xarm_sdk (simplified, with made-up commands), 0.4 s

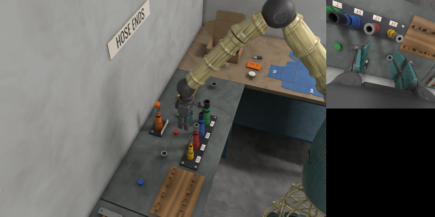R 743 -159 235, 0 0 -100, 14 99 0, 57. Base. Camera 556 838 1388, 20 -66 -72, -97 -25 -4
arm.set_servo_cartesian([742.9, -159.4, 234.7, 179.8, -0.3, 171.8])
arm.set_gripper_position(436)
base.move(0.0, 0.0, 0.0)

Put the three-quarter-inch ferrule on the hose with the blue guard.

arm.set_servo_cartesian([795.0, -121.5, 169.6, 179.7, -0.2, 171.9])
